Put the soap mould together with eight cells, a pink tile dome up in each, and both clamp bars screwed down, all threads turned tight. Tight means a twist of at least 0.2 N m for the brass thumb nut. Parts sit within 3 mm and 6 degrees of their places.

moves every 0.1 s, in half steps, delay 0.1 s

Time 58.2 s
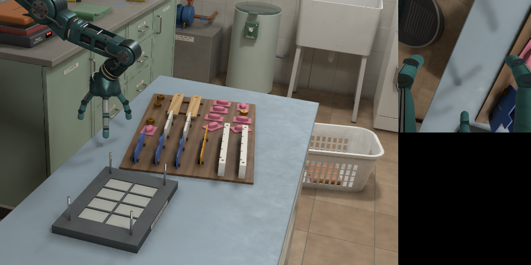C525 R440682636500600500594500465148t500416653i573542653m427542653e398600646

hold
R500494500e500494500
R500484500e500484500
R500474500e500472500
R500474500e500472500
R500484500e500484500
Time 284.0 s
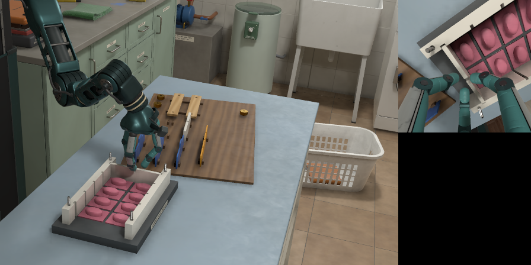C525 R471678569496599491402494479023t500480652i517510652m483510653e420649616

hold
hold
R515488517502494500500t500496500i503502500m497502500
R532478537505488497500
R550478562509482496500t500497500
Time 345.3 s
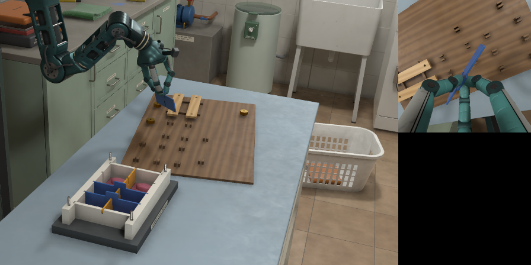C525 R481659650535593494419527448001t500488653i506503652m494504652e400651664

R510476455452446465500
R510484453445448470500
R511488451441452474500
R509492451438454480500
R507494448433458487500
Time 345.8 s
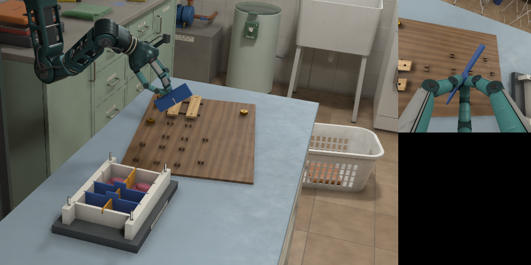C525 R485653637567570478463506407001t500488653i506503652m494504652e395652663

R505496448430460493500
R505496446428464496500
R505498446427466502500
R503500446426470510500
R502500444425472516500
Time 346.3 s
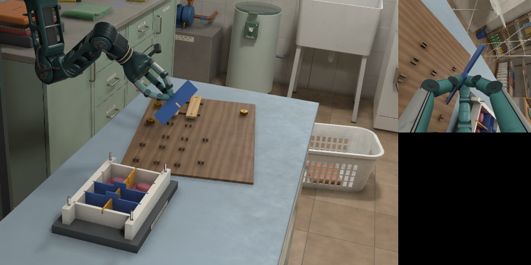C525 R486652622578550463494447415001t500488653i506503652m494504652e397651661

R500500443426474522500
R498500443430476529500
R496500443432478537500
R496498441436478542500
R494498441439476546500
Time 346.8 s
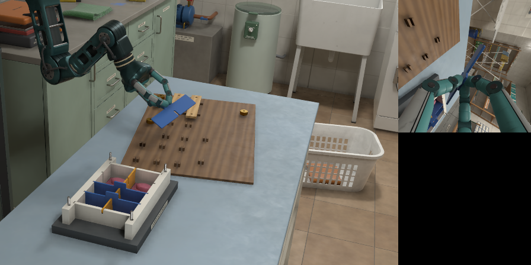C525 R486652608576544452525412458001t500488653i506503652m494504652e401650658

R492498440443476551500
R490498440448474558500
R490498440454474560500
R488498440459472563500
R488498440465468566500
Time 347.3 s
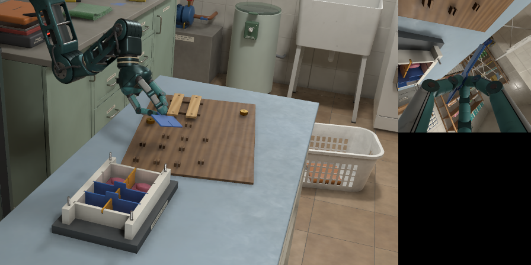C525 R483652591563557446573433514001t500488653i506503652m494504652e413646652

R486498440471464567500
R484500439477462566500
R480502441483460566500
R479502443491458567500
R479504443497454564500
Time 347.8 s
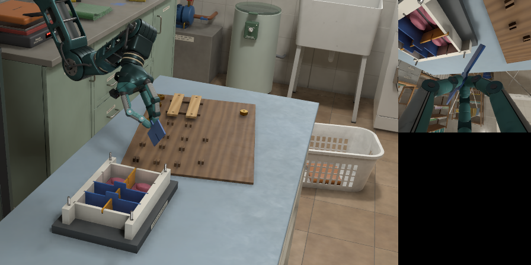C525 R478653576540579453585487551001t500488653i506503652m494504652e423639644

R477508442504450563500
R475512442510446560500
R475516442515444556500
R473524444521444551500
R475534448528446546500
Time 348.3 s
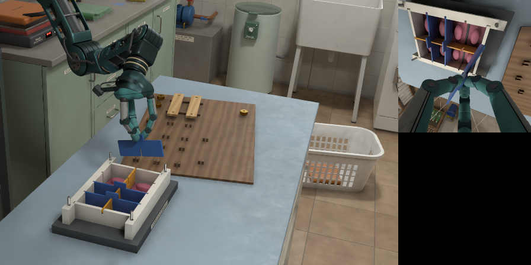C525 R471656563514595472554516583001t500488653i506503652m494504652e427632634

R481546461530458534500
R489550476525474524500
R495534491515488512500
R498512500
hold
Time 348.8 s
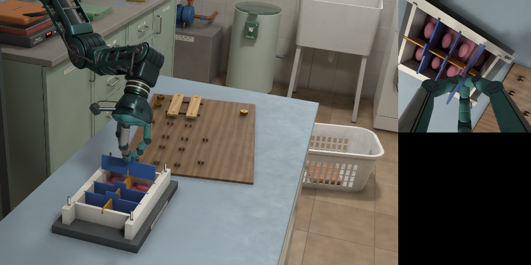C525 R467666556495600494527507596001t500488653i506503652m494504652e430623623

hold
hold
hold
hold
hold
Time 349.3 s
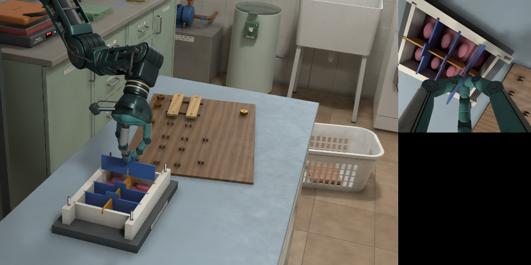C525 R467666556496600494527507596001t500488653i506503652m494504652e430623623

R498502500497502492500
R496502497496502487500
R496502497497502490500
hold
R502506500
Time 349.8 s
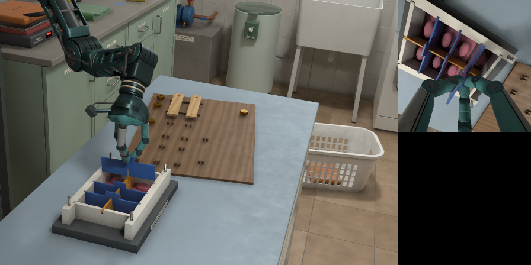C525 R467667556502600492529507595001t500488653i506503652m494504652e427626624

R502510502
R500510502
R498506502
R500508500501500504500
R502510498503500508500
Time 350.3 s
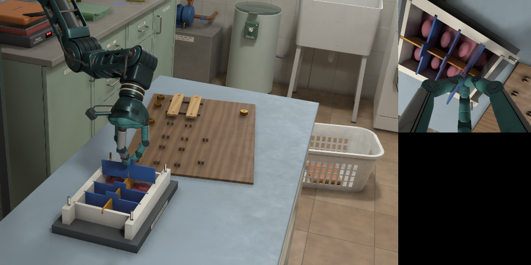C525 R467669556502600492529507595001t500488653i506503652m494504652e427626624

R504506499
hold
hold
hold
hold
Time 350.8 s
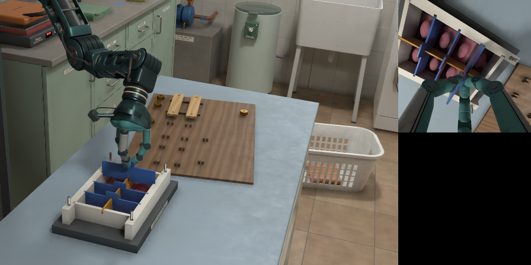C525 R467670556498600493529507596001t500488653i506503652m494504652e428624623

hold
R500512500
R500526500
R500534500
R500534502
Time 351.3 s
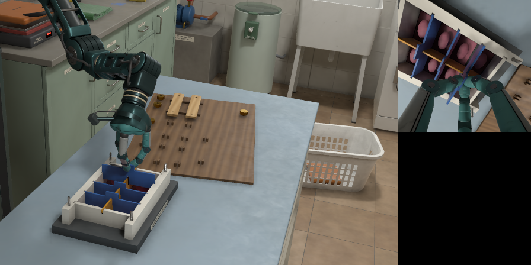C525 R467673555498600493529507596001t500488653i506503652m494504652e428625624

R500526502
R500514500
R500508500500498500500
R500506500
hold
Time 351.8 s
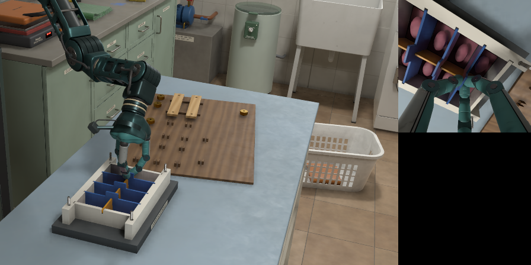C525 R467678556498600493528507596001t500488653i506503652m494504652e428625624

R500502500
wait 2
Rt500508496i492495495m508495495
Rt500501500i499500500m501500500
Rt500499500i501500500m499500500
Rt500498500i501501500m499501500
Rt500498499i502501499m498501499
Rt500498499i502501499m498501499
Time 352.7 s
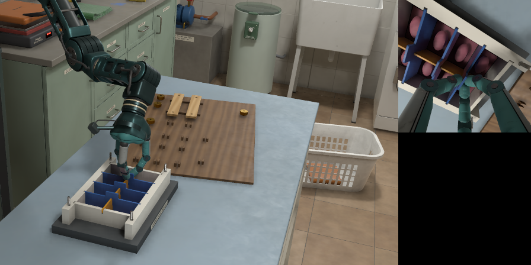C525 R467678556498600493528507596005t500486653i508505652m492505652e428625624

Rt500495500i507504500m493504500
Rt500495500i508505501
Rt500495500i505503501m495503501
Rt500496500
R500492500
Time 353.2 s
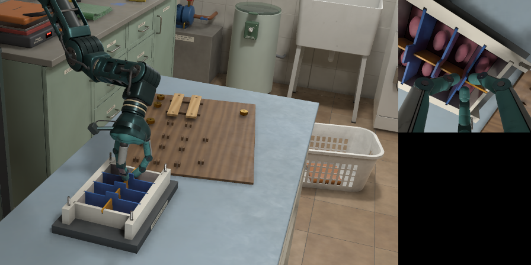C525 R467679556498600493528507596019t500481652i515509652m486508652e428625624

R500478500
R500466500t500502500
R500462500t500504500
R500472500
R500486500
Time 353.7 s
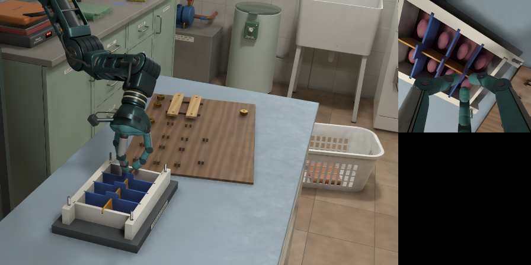C525 R467672556498600493528507596018t500482652i515509652m485508652e428625624

hold
hold
hold
R518490517500498500500t500494500i505503500m495503500
R538482533500494498500t500488500i510506500m490506500
R561480555500490498500t500484500i514508500m486508500
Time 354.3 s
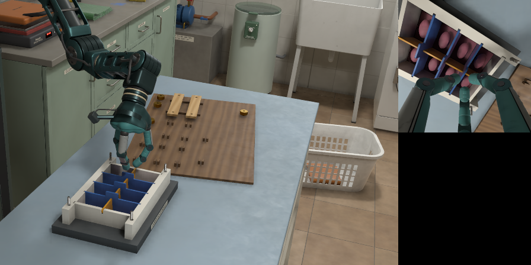C525 R469670558499600493527507596022t500480652i517510652m484510652e430625625

R573486572502488498500t500484500i515509500m485509500
R580490583502486498500
R575494587502486500500
R571496590502486500500
R568496592502486498500
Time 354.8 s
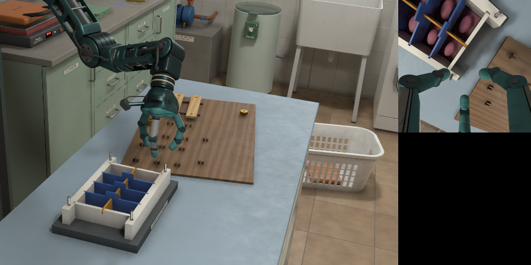C525 R488667577500600494516506599059t500462652i533519652m467519652e438624635

R564496595502486498500
R559498599504486499500
R555498600504486499500
R551498602502486498500
R546500605502484500500
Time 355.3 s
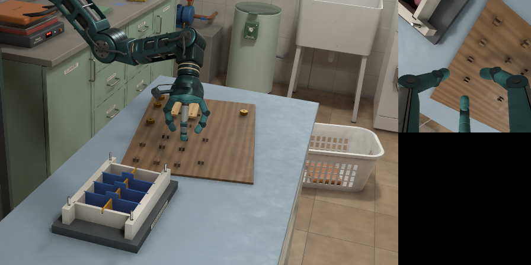C525 R502666600502600496505504600060t500462652i533519652m467519652e443624645

R542500607502484500500
R536500608504486501500
R534500609504486499500
R527500613502486498500
R523500614502486500500
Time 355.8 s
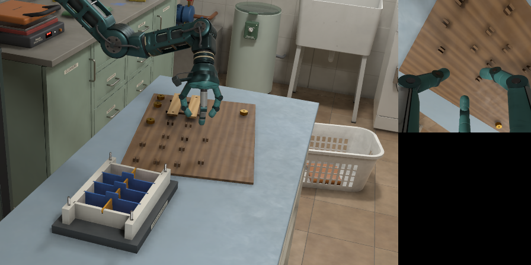C525 R513666627502600498491502600060t500462652i533519652m467519652e447624658

R517500613504486501500
R513502613504484501500
R507504614502484500500
R501506615502486500500
R495508614504486501500
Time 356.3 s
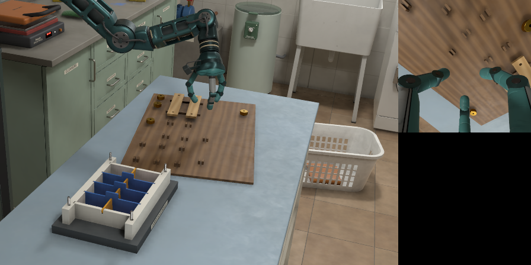C525 R517667660502600500477500597060t500462652i533519652m467519652e448625675

R493512614504484501500
R487518613502484502500
R481524610502486502500
R478534604504486501500
R477546594504488501500
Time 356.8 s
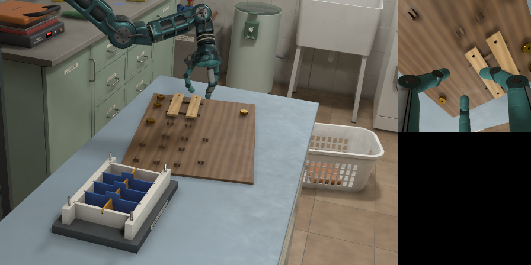C525 R514671689501600502464498593060t500462652i533519652m467519652e444626688

R483554564502492500500
R491554535500494500500
R496536512
hold
hold
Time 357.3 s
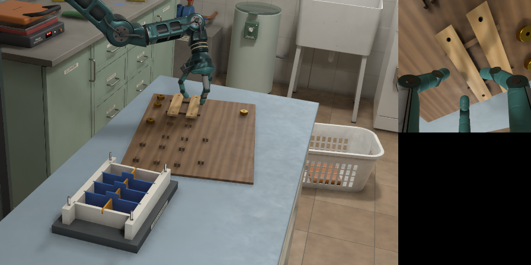C525 R511683701501600503459498591060t500462652i533519652m467519652e442627692

hold
hold
R498520500
R498538500
R498544500
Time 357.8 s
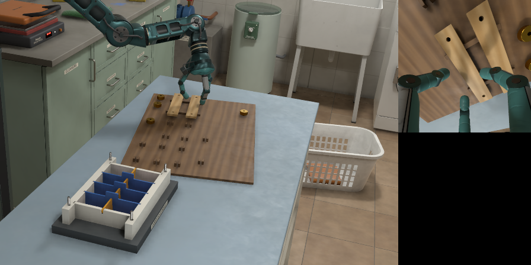C525 R511685701501600503459497591060t500462652i533519652m467519652e441627692

R500536500502500500500
R500522500
hold
hold
hold
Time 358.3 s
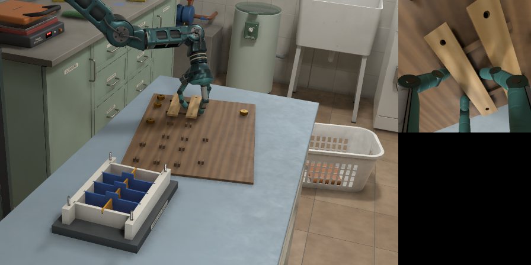C525 R511691701500600504459497591060t500462652i533519652m467519652e442627691

Rt500505500i495497500m505497500
Rt500511500i490494500m509495500
Rt500511500i490494500m510494500
Rt500508500
Rt500500499i495497498m502499499
Rt500502498i489494495m506497497
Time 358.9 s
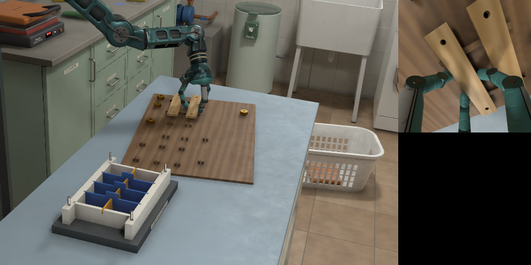C525 R511691701500600504459497591046t500471653i529517654m474515653e442627691

Rt500504497i486492494m508496496
Rt500505498
R500494500i488493495m507497497
R500482500m507497498
R500464500m507498498
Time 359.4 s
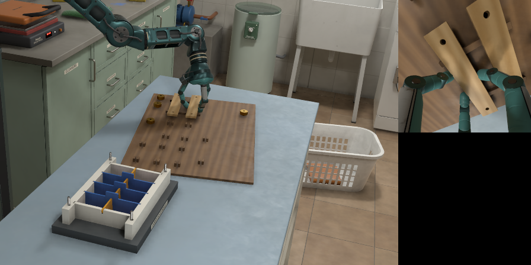C525 R511691701500600504459497591044t500471651i529517653m475514651e442627691

R500448500i488493496m506498498
R500452500m507498498
R500474500m507498498
R500492500m507499498
Rm507499498
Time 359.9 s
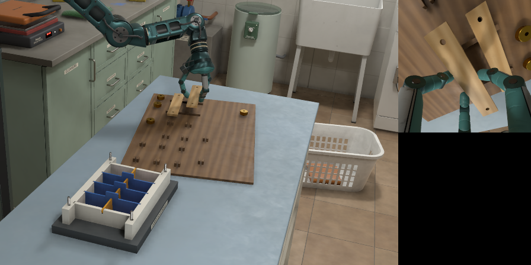C525 R510682701501600504459497591044t500471651i529517652m475514651e441627691

Rm507499498
R501490492500504500500m507499498
R505470474500510500500m507500498
R513458445500520500500m507500498
R518462414500530500500m506497498
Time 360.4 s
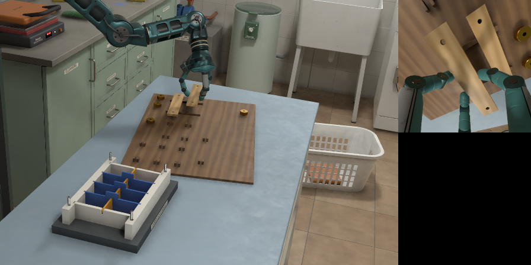C525 R511678698501600504463497593043t500472651i529517653m476514651e443626689

R519470392500536502500
R516478383500540502500
R510484380498542500500
R504490383498540500500
R498492383500540500500
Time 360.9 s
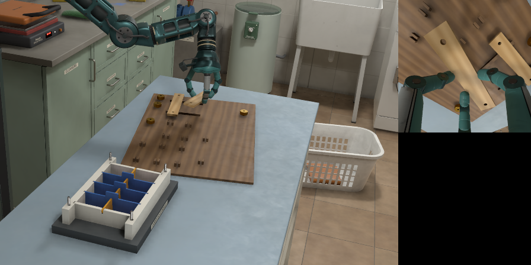C525 R515672673501600503493497600043t500472651i529517653m477513651e448623679

R492496382500542500500
R486498381500542500500
R482498382498540500500
R475498384498540500500
R471498385500540500500
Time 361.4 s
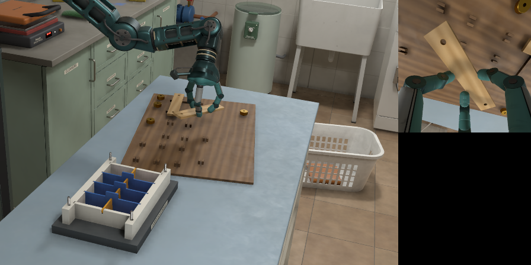C525 R513671642503600503529496596043t500472651i529517652m477513651e451621663

R465498386500540500500
R459500387500542502500
R454500389498542502500
R450498392498540500500
R443498396500540500500
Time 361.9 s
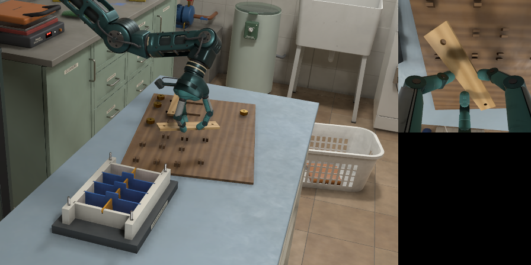C525 R502670610503600501564497576043t500472651i529517652m477513651e449617644

R437500399500540500500
R433500400500540500500
R430500404500540500500
R428500408500540500500
R421500411498542502500
